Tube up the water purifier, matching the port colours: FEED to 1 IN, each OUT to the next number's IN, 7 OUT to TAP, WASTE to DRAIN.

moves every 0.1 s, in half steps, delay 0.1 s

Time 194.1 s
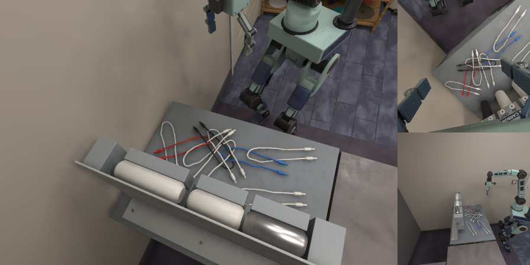C561 R507628396500600500565500424138e572556456

hold
B503499505
B509495516
B518490532
B526486547
B533484558
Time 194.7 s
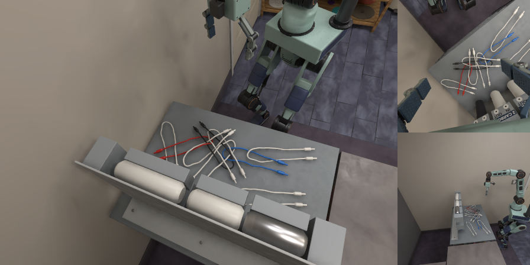C561 R507628389500600500570500429138e568556454

B537482565
B539481569
B539481569
B536483563
B531485554
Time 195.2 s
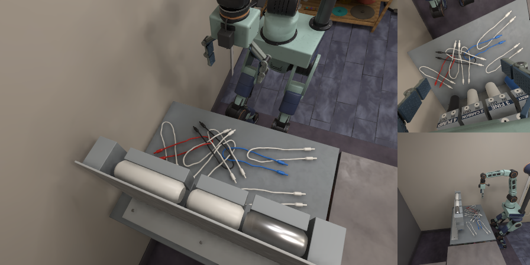C561 R510628364500600500586500448138e553556442

B523489541
B514493527
B505497511
hold
hold
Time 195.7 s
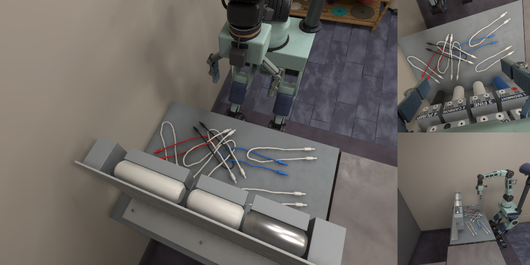C561 R513628353500600501591501458138e546556434

hold
hold
R487522506500500500460
R469548511500502500460
R454572515500510500460
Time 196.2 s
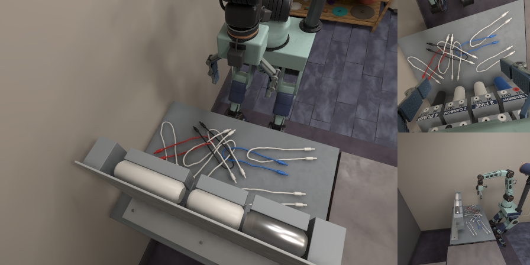C561 R512630353500600500591500458136e546556434

R446586519500520500460
R443592521500528500460
R445590521500532500460
R445592521498536500460
R444590519498538502460
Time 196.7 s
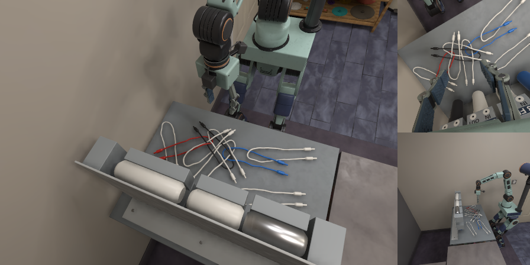C561 R498653359500600501581500441070e542557430

R445590521500538502461
R446588519500538500500
R445588521498538500500
R445588521498538502500
R447590520500538502500
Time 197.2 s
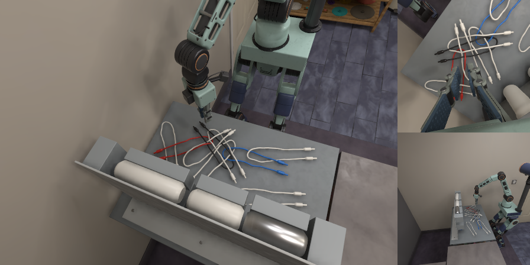C561 R481680365501600500551500414017e533563419

R450592516500536500500
R452594516498532502500
R456596517498530502500
R468596513500524500500
R477586508500514500500
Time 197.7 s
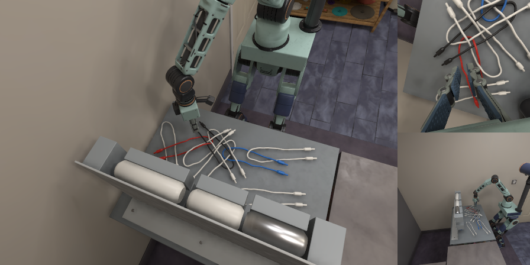C561 R469704369500600500523500403017e521574407

R488568504498506502500
R496548501498502502500
R500524500
hold
R502500500
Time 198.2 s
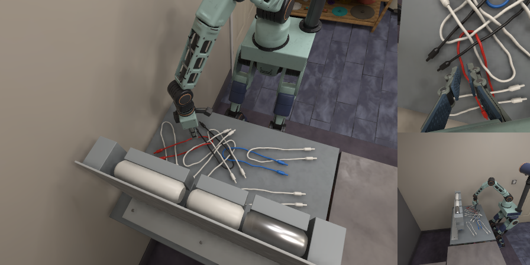C561 R466721370500600500517500401017e513583401

hold
hold
hold
R501524504
R501548508
R501550506
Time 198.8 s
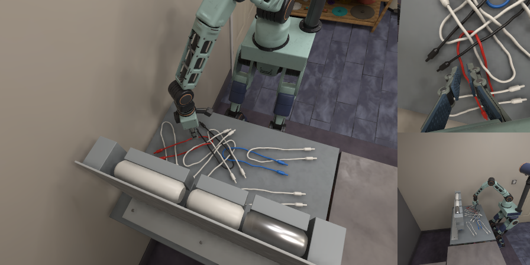C561 R466723371500600500517500401017e512584400

R501536504
R500526500
R500520500
R500512500
R500512498500500500492
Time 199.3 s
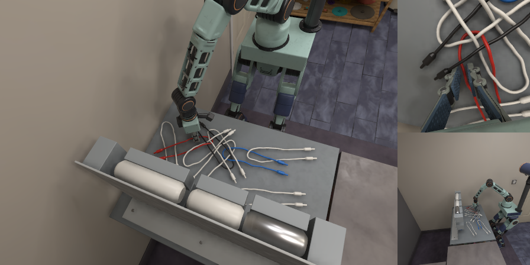C561 R467732371500600500517500401017e509589397

R500512500500500500492
R500512500500500500492
R502510498500500500494
hold
hold
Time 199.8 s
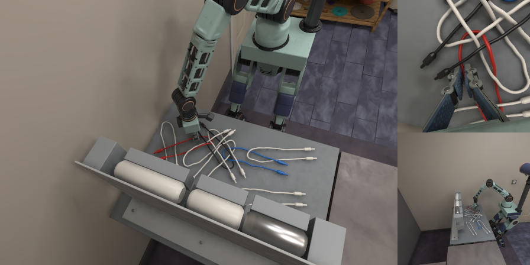C561 R466732372500600500517500401006e509589397

hold
hold
R484496517500500500508
R467480534
R453452548
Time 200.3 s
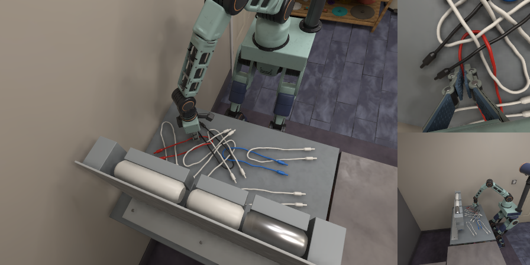C561 R465732373500600501517501401005e508589398

R453426546
R463408534
R476398516
R490392502
R497392492
